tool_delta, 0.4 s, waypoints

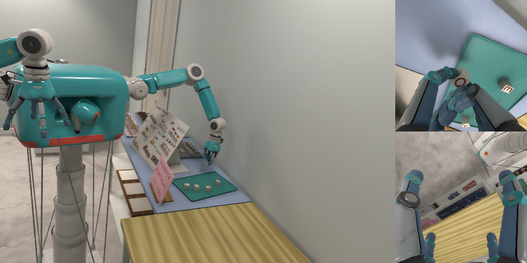R -388 317 763, 0 100 0, 81 0 58, 126, tips 0 -73 123, 72 0 123, 0 72 123, -72 0 123. L 167 680 1447, -4 100 -1, 98 4 19, 0, tips 0 -24 79, 15 0 125, 0 5 96, -12 0 123. Base. Camera 759, 5 34 94, 99 -15 0

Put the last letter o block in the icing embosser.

R500500500 L623477500504500490500t500500505i490500495m500507489r511500495 B500500500
